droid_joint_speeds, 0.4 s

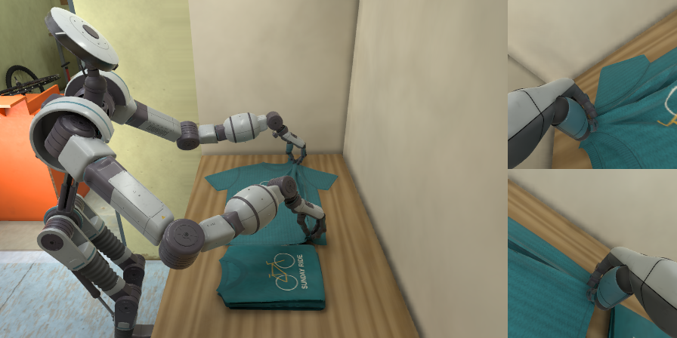R joints 72 38 -62 88 -150 68 -124, 840 -202 39, 0 0 -100, 99 -14 0, 0, tips 23 51 151, 30 71 154, 6 69 153. L joints 64 28 -17 61 37 -63 -8, 922 405 38, -1 0 -100, -99 14 1, 0, tips 23 -52 150, 30 -72 154, 6 -70 153. Torso joints 498. Base. Camera 472 -1373 994, 11 87 -48, 99 -13 -1

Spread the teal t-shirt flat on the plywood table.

[0.06, 0.09, 0.03, 0.21, 0.07, 0.16, 0.03, 1.00, 0.000, 0.002, -0.001, -0.001, -0.003, -0.001, 0.001, -0.002, 0.000, -0.04, 0.09, 0.04, 0.26, 0.02, -0.20, 0.10, 1.00, 0.001, -0.002, -0.001, 0.001, 0.002, -0.002, 0.000, 0.000, 0.000, 0.000, 0.000, 0.000, 0.000]
